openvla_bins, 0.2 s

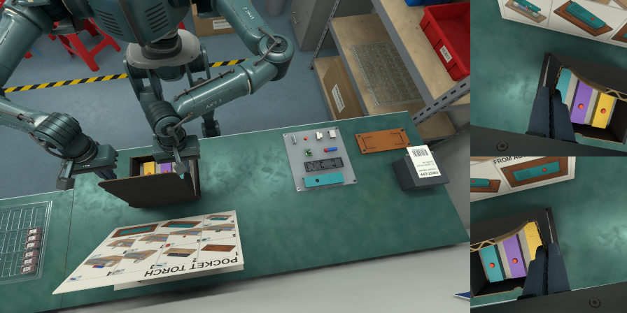R -355 60 639, 4 54 84, -99 15 -5, 2. L -144 34 650, 4 55 84, -99 13 -4, 2. Base. Camera 819, -1 -35 -94

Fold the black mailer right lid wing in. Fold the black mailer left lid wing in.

127 116 141 98 135 133 1 125 116 141 97 130 120 1 128 128 128
